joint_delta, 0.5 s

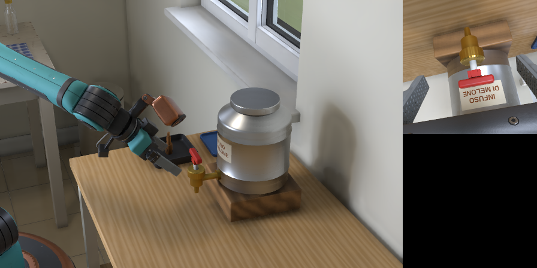R joints 27 -13 114 41 53 -66, 613 -154 1008, 66 25 -71, -36 93 0, 110. Camera 767 -1520 1843, -5 87 -49, 100 5 -1

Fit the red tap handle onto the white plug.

R521485508504519486500
